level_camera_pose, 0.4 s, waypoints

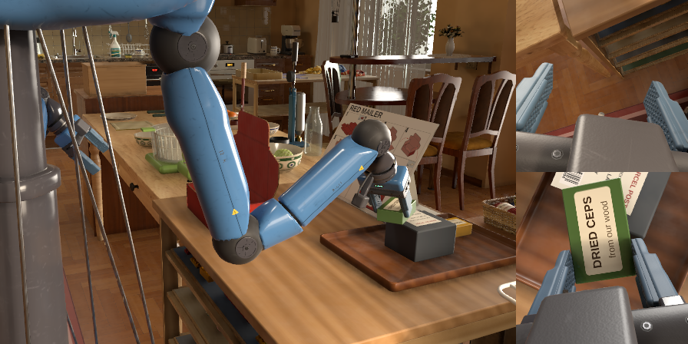R 301 397 1159, 36 80 49, 84 -5 -54, 58. L -432 370 1472, 61 74 27, -3 37 -93, 94. Base. Camera 1310, 0 27 96, 100 -1 0
R575599540536580549584495446058 L392593618561574527497537407094 B500500500

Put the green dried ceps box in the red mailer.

R537601553544580540569498427048
